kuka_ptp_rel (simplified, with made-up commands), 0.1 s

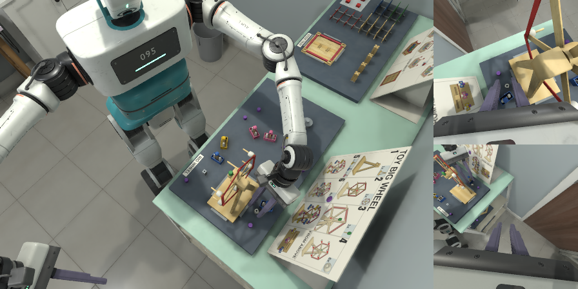R joints 93 62 -63 71 -81 94 -33, 568 -401 318, 35 35 -87, 71 -71 0, 24. L joints 88 13 -104 50 -59 65 -62, 605 30 78, -1 -42 -91, -100 1 0, 32. Torso joints 362. Base. Camera 744 -178 972, -39 24 -89, 60 80 -5

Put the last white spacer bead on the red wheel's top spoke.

R: PTP_REL {A1 -0.01, A2 0.07, A3 0.02, A4 0.09, A5 0.03, A6 0.00, A7 0.02}
L: PTP_REL {A1 -0.89, A2 -0.19, A3 -0.06, A4 -0.45, A5 -0.23, A6 -0.61, A7 -0.47}
